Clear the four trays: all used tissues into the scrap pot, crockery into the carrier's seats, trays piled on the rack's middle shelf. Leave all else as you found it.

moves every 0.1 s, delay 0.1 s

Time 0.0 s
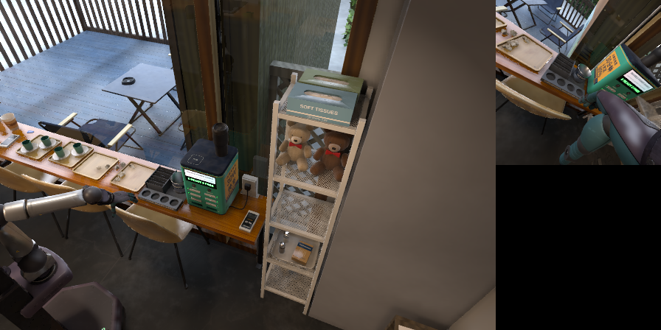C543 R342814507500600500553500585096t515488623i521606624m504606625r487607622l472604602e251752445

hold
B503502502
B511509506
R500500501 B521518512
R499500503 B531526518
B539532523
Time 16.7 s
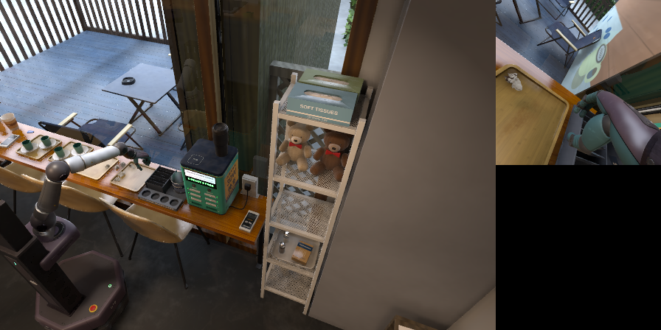C543 R330844614510599490548504588037t515522624i524574625m506573625r490540566l478539559e270763521

R419510525504496505500m500501500e476490506
R419510525504496504500e477492507
R419510525504496504500
R420510526503495504500
R420510525503495504500
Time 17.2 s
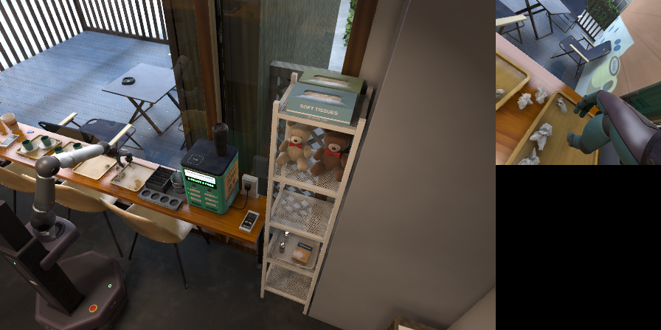C543 R298848625505600495542502591039t515520624i523574625m506574625r490540566l478539559e260759524

R420510525503496504500
R424510524504496504500
R444507518
R467504510
hold
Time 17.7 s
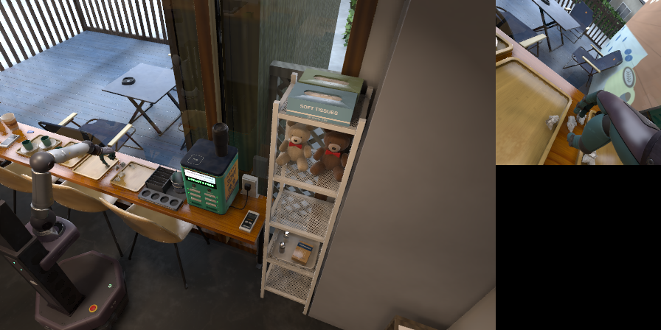C543 R270852634501600500538500593039t515520624i523574625m506574625r490540566l478539559e253758530

hold
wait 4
R501500498
R502500498
hold
hold
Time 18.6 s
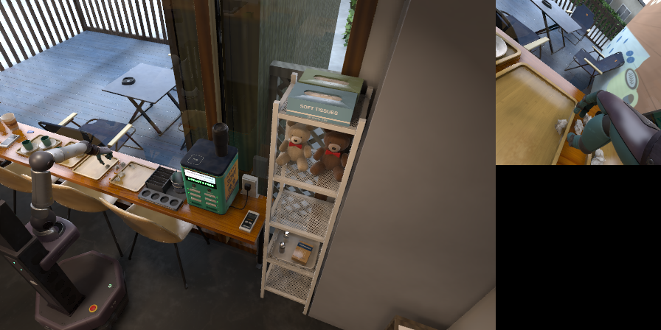C543 R268852635500600500537500593039t515520624i523574625m506574625r490540566l478539559e253758530

hold
R498505500500497500500
R496512501500494500500t500504500i500498500m500498500r500500499
R494521502500491500500t500502500i500497500m500497500r500500499
R493527503500490500500t500504500i500498500m500499500
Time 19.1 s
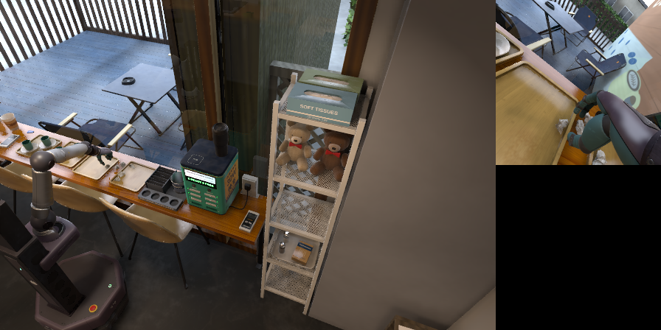C543 R267855635500600500533500595035t515523624i523572625m506572625r490540566l478539559e255759532

R494529502500492500500t500499500i501500500r500500501
R495526501500494500500t500504500i500498500m500499500r500500499
R497518500i500496500m500496500r500500501
R499511500i500495500
Rt500504500i500495500m500496500
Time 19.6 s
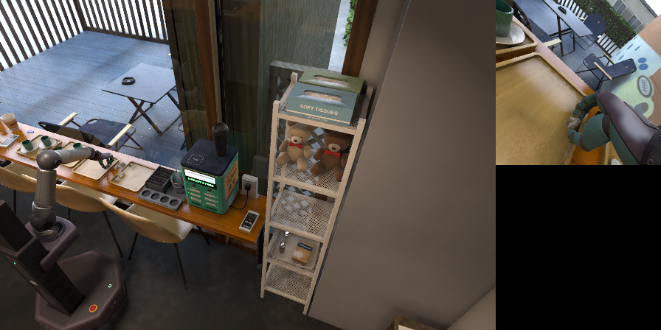C543 R266865636500600500525500597027t515527624i524568625m506569625r490540566l478539559e258762537

R500502499i500495500m500496500
R500501499t499503500i500495500m500496500
R500501499t499504500i500495500m500496500
R500501499i500495500m500495500
Rt500504500i500495500m500495500
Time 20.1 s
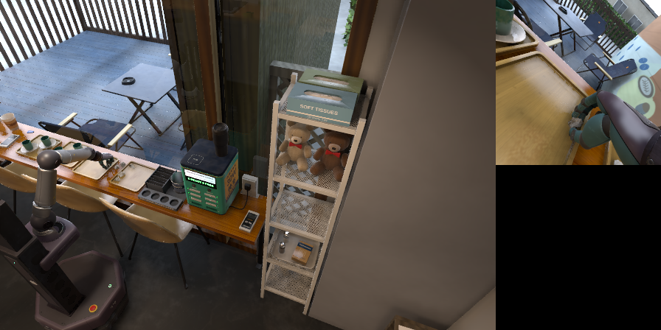C543 R265865636500600500525500597017t515530625i524561626m506564625r490540567l478539559e258762537

Rt500505500i500494500m500495500
Rt500506500i500494500m500495500
Rt500506500i500493500m500494500
Rt500508499i500493499m500494499
Rt500509499i499492498m500493499
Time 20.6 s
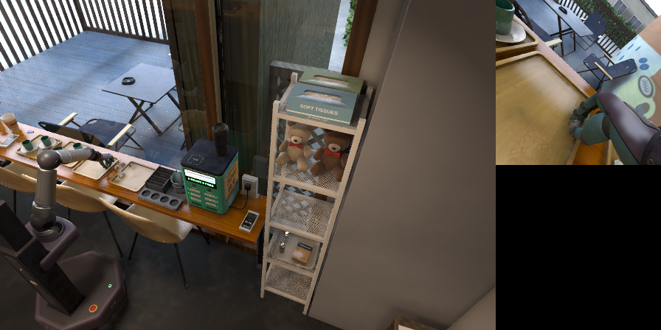C543 R265865636500600500525500597007t515534626i525554626m506557626r490540567l478539559e258762537

Rt500506499i499493498m500493499
Rt501504499m500493499
R501499499m500493499
R501492499t501507498i499498499m500497498
R502483498500501500500t501512497i498496499m499496498r500500499
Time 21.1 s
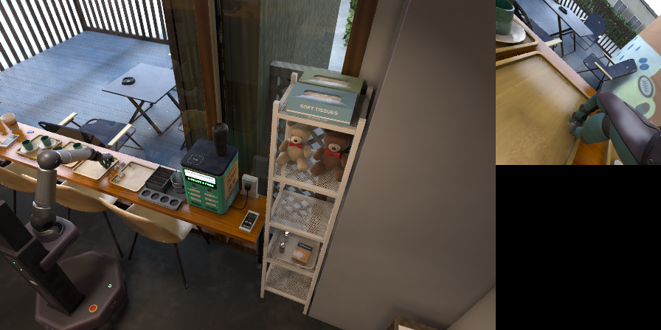C543 R266865636500600500525500597002t515534626i525550626m507552627r490540567l478539559e258762537

R508469497501505500500t501516496i498494498m499495497r500500497l500500498
R515458494501510500500t502517494i497493497m499493496l501500497e493490478
R525450491500517500500t502515495r500500497
R530449489500522500500t502515495r500500497l501501498
R525461490500519500500r500500497l501501498
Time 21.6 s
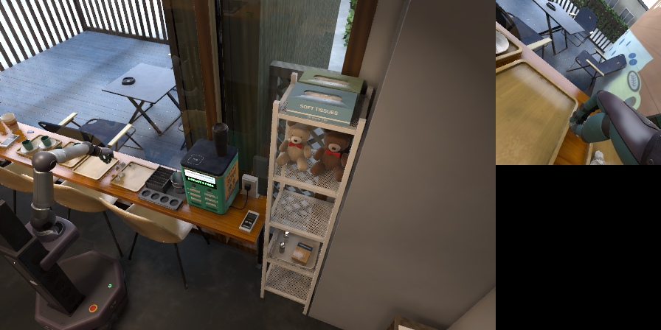C543 R272850634500600500540500592000t514539625i524550626m506552626r490540562l479540556e254758529

R516476493r500500497l500500498
Rr500500497l500500498
R503496498500502500500l500500498
Rr500501497l500501498
R500499499l500501498
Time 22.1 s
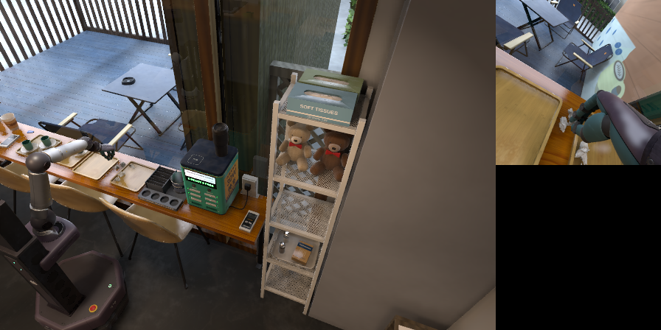C543 R276844633500600500549500587000t514539625i524551626m506552626r490540558l479540553e252757527

hold
Rr499501499l500501499
R503499498
R516498494499500499500r500502499
R533497488498501499500
R554496481497501498500
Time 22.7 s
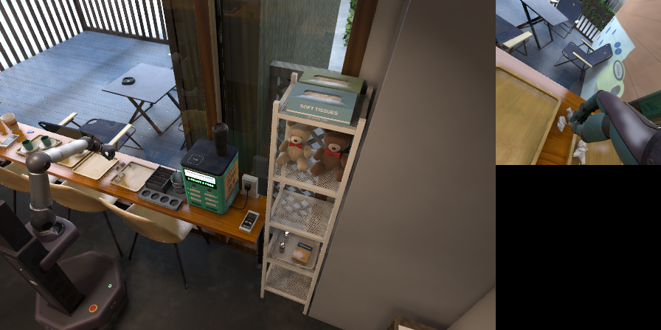C543 R280844631501600499549500587000t514539625i524551626m506552626r490543556l478542551e252757526

R571495476497502497500
R581494473496502496500
R584494471496502496500e529508491
R586494470496502496500
R586494470496502495500
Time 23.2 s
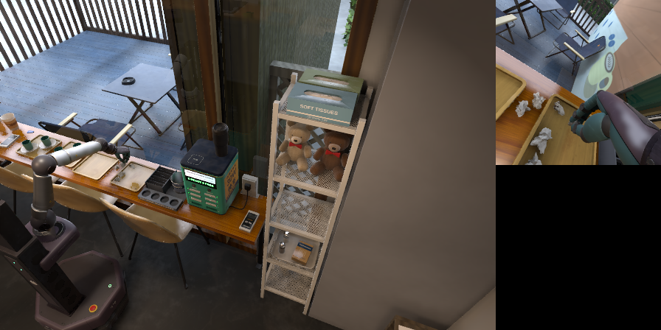C543 R310842621505600494551503586000t514539625i524551626m506552626r490543556l478542551e262759523

R586494469496502495500
R586494470496502495500
R586494470496502496500
R586494470496502495500
R586494470495502495500e541527499
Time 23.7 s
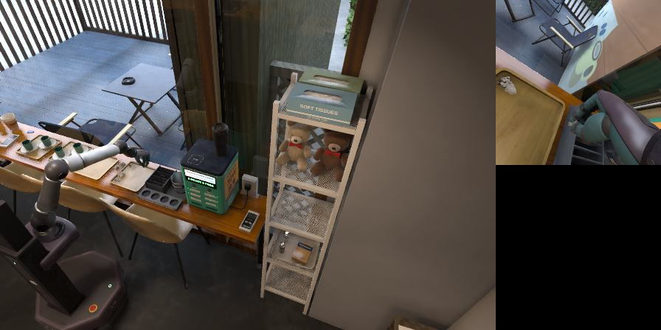C543 R345840609511599488554504584000t514539625i524551626m506552626r490543556l478542551e276766522

R585494470495502495500e542530501
R584495470496502496500
R582497471496502496500
R573501473497502496500
R563507477497501496500
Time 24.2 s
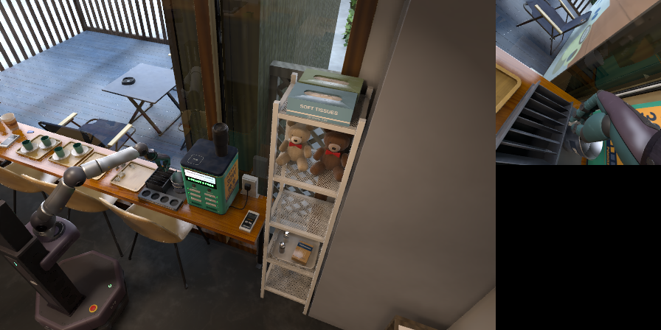C543 R378838598515597482556507582000t514539625i524551626m506552626r490543556l478542551e292779523

R550514481
R538519485
R524516490
R512510494
hold
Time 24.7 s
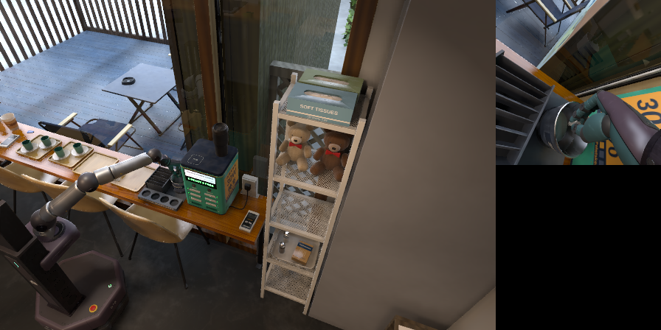C543 R394844592517596480557507582000t514539625i524551626m506552626r490543556l478542551e300789525

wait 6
R498498500
hold
hold
R498499500
hold
hold
hold
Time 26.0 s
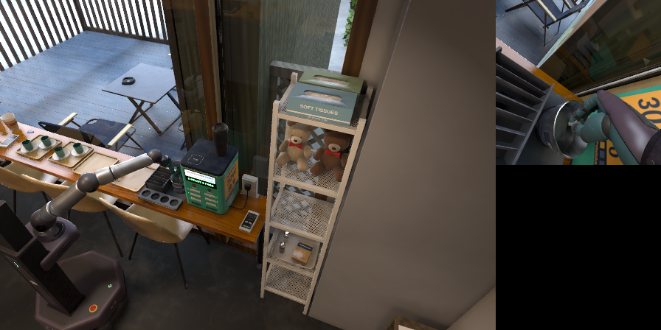C543 R394844592518596480557507582000t514539625i524551626m506552626r490543556l478542551e300789525

R499498499t502510497i499495499m500496498l500500501
R499497500t501498499i501507501m500507500r499499502l501498502
Rt501483500i501519501m500519500r500498505l500499504
R498497500t500479500i500523500m500522500r500498509l500498505
R498497499t500482500i499518499m500516500
R498496499l500500502
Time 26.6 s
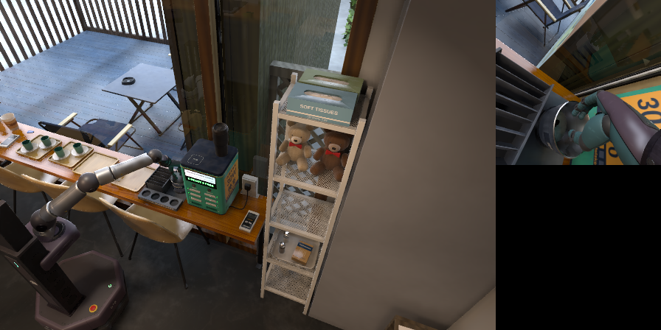C543 R394844592518596480557507582038t515520624i524573626m506574626r490540564l478539556e300789525

R498496499t500497500r500500502l501500502
R498496500
Rl500500502
R498496500
Rl500500501
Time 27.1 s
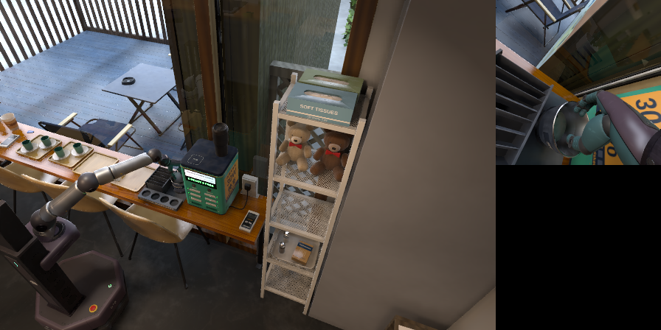C543 R393843592518596480557507582044t515517624i524576626m506576626r490540566l478540559e300789525

R498495500
R494490500
R491484501
R490484501
hold
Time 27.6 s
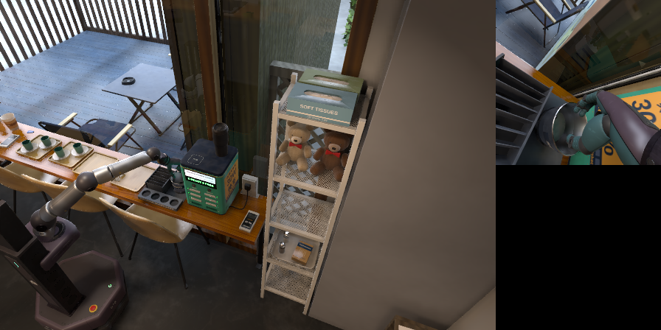C543 R391839592518596480557506582044t515517624i524576626m506576626r490540566l478539559e298787525

R496495500
hold
hold
hold
R484500507501500501500
R468501515502500502500
